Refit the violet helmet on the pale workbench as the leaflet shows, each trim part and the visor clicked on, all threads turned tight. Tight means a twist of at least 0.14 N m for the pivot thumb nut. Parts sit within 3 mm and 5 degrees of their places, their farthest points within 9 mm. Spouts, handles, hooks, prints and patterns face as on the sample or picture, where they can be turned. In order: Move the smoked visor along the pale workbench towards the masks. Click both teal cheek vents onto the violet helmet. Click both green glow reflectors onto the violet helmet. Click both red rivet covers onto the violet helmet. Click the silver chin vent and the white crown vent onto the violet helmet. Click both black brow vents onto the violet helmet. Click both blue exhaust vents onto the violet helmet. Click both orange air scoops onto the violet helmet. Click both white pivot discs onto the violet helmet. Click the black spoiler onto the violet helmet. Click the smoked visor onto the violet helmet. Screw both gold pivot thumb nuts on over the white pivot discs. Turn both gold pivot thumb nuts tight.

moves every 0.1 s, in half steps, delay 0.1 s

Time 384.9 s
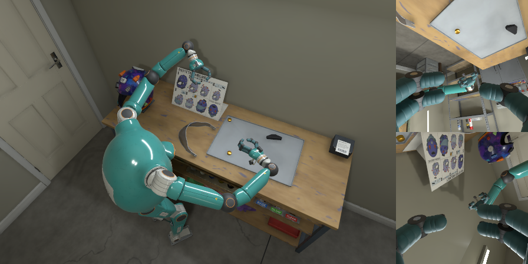C551 R551787461450503587419461455034t500474630i512525630m488525631e519786367 L495750548539570440591482538038t500528630i512473631m488473631e411746559

B521463474
B520464475
B519466476
B518468478
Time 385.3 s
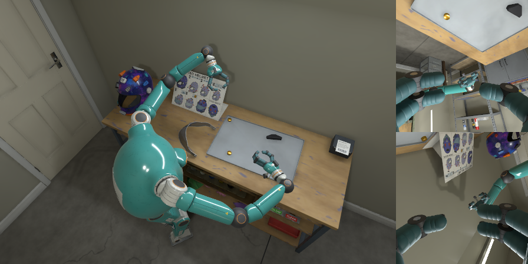C551 R572787437458503591416461462034t500474630i512525630m488525631e530786349 L524750528533570437594482529038t500528630i512473631m488473631e438746549

B517470479
B515473481
B514476483
B512480486
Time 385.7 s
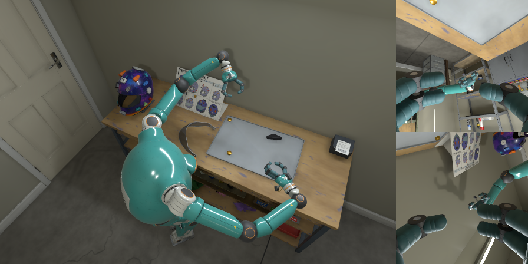C551 R585787419464503593414461468034t500474630i512525630m488525631e538786333 L542750513529570435596482523038t500528630i512473631m488473631e459746539

B509484489
B507488492
B505492494
hold
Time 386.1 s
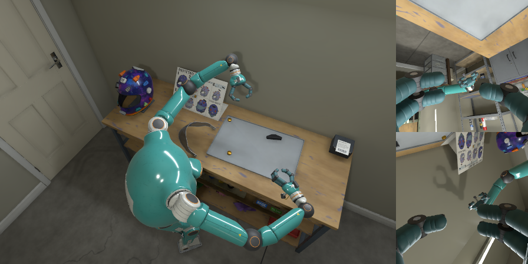C551 R590787411467503594413461470034t500474630i512525630m488525631e542786324 L551750506527570434596482520038t500528630i512473631m488473631e471746533

B503498498
B507494494
B514488489
B520482483
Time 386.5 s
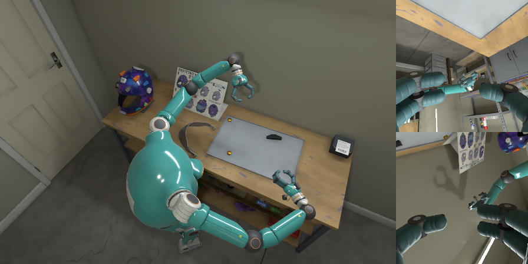C551 R593786407468503595412462472034t500474630i512525630m488525631e543786322 L555750504526570433596482519038t500528630i512473631m488473631e474746531

B526477479
B531473475
B535470472
B538467468
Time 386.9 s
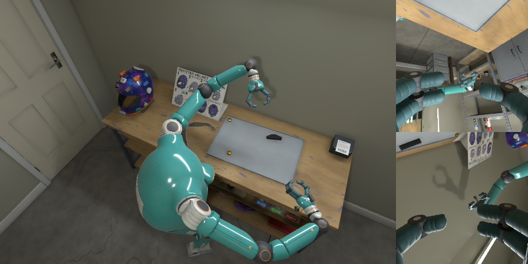C551 R606786394474503596411461477034t500474630i512525630m488525631e551786311 L573750492522570432597482513038t500528630i512473631m488473631e496746524

B541464466
B542463465
B542463465
B542463465
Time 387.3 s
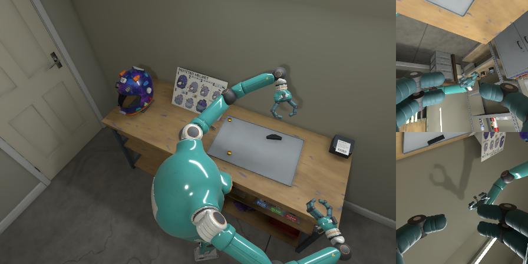C551 R628787365485503599409461487034t500474630i512525630m488525631e563786292 L608750466514570430598482502038t500528630i512473631m488473631e529746509

B541464466
B539466468
B536468470
B532471473
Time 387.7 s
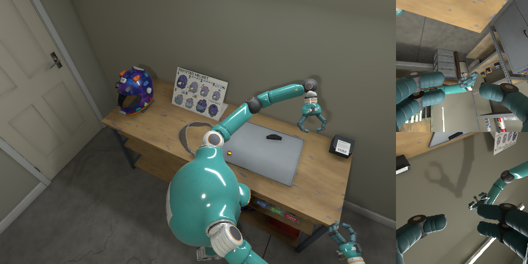C551 R645787337495503600408461497034t500474630i512525630m488525631e573786271 L635750440507570429598482492038t500528630i512473631m488473631e562746491

B527476477
B522481481
B517486486
B511491492
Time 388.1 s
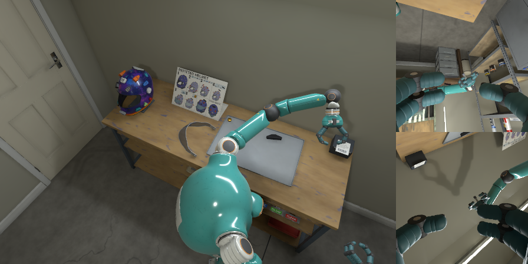C551 R654787318502503600408461503034t500474630i512525630m488525631e578786256 L651750421502570429597482485038t500528630i512473631m488473631e583746476

B505496497
hold
hold
hold
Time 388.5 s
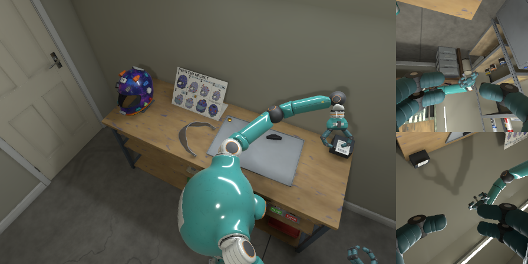C551 R656787316503503600408461504034t500474630i512525630m488525631e580786252 L653750419502570429597482484038t500528630i512473631m488473631e588746472

hold
hold
hold
hold
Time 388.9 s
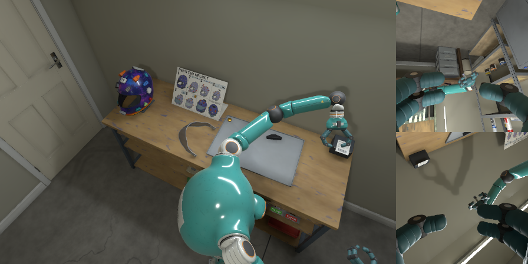C551 R656787316503503600408461504034t500474630i512525630m488525631e580786253 L653750419502570429597482485038t500528630i512473631m488473631e588746473

L492514515503506495500t500503500i500497500m500497500
L484530535505512488500t500504500
L473546555505518482500m500497500
L467558569507524477500
